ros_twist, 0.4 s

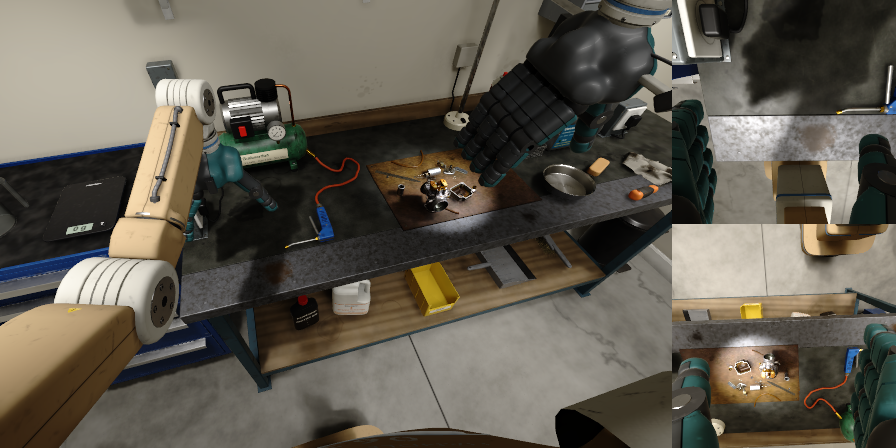R 405 -426 409, 10 2 -99, 4 100 3, 156, tips 0 -96 181, 43 93 184, 14 93 184, -14 93 184, -43 93 184. L 635 84 169, 0 0 -100, 0 -100 0, 156, tips 0 97 180, 43 -93 183, 14 -93 183, -14 -93 183, -43 -93 183. Camera 95 -25 698, 63 -17 -76, -27 -96 0

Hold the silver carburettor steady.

right_twist: {linear: {x: 0.064, y: -0.093, z: 0.027}, angular: {x: 0.07, y: -0.24, z: -0.18}}
right_gripper: {position: 0.156}
right_thumb: {thumb_x: 0.000, thumb_y: 0.000, thumb_z: 0.000}
right_index: {index_x: 0.000, index_y: 0.000, index_z: 0.000}
right_middle: {middle_x: 0.000, middle_y: 0.000, middle_z: 0.000}
right_ring: {ring_x: 0.000, ring_y: 0.000, ring_z: 0.000}
right_little: {little_x: 0.000, little_y: 0.000, little_z: 0.000}
left_twist: {linear: {x: 0.000, y: -0.001, z: 0.001}, angular: {x: 0.00, y: 0.00, z: 0.00}}
left_gripper: {position: 0.156}
left_thumb: {thumb_x: 0.000, thumb_y: 0.000, thumb_z: 0.000}
left_index: {index_x: 0.000, index_y: 0.000, index_z: 0.000}
left_middle: {middle_x: 0.000, middle_y: 0.000, middle_z: 0.000}
left_ring: {ring_x: 0.000, ring_y: 0.000, ring_z: 0.000}
left_little: {little_x: 0.000, little_y: 0.000, little_z: 0.000}
